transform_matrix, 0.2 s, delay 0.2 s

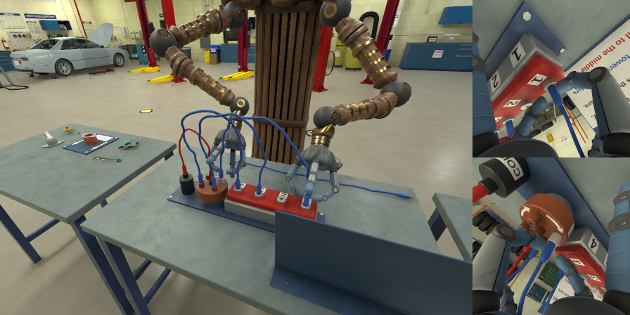R 698 -48 116, 68 0 -73, -4 100 -3, 28, tips 0 -24 163, 138 0 165, 0 24 163, -144 0 159. L 735 280 115, 65 -3 -76, 2 100 -2, 28, tips 0 24 163, 146 0 158, 1 -24 163, -152 0 152. Base. Camera 1316 282 592, -79 -34 -51, -39 92 -2
right matrix: -0.733 -0.035 0.679 0.698 -0.044 0.999 0.004 -0.048 -0.679 -0.027 -0.734 0.116; gripper: 0.028; thumb: 0.000 -0.024 0.163; index: 0.138 0.000 0.165; middle: 0.000 0.024 0.163; ring: -0.144 0.000 0.159
left matrix: -0.759 0.019 0.651 0.735 0.000 1.000 -0.029 0.280 -0.651 -0.022 -0.759 0.115; gripper: 0.028; thumb: 0.000 0.024 0.163; index: 0.146 0.000 0.158; middle: 0.001 -0.024 0.163; ring: -0.152 0.000 0.152
base: 0.000 0.000 0.000

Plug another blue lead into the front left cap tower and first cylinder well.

right matrix: -0.812 -0.058 0.581 0.594 -0.065 0.998 0.009 -0.054 -0.580 -0.031 -0.814 0.110; gripper: 0.027; thumb: 0.000 -0.023 0.163; index: 0.143 0.000 0.160; middle: 0.000 0.023 0.163; ring: -0.150 0.000 0.154
left matrix: -0.796 0.020 0.606 0.633 0.006 1.000 -0.025 0.303 -0.606 -0.016 -0.795 0.115; gripper: 0.027; thumb: 0.000 0.023 0.163; middle: 0.000 -0.023 0.163; ring: -0.147 0.000 0.157
base: 0.000 0.000 -0.001
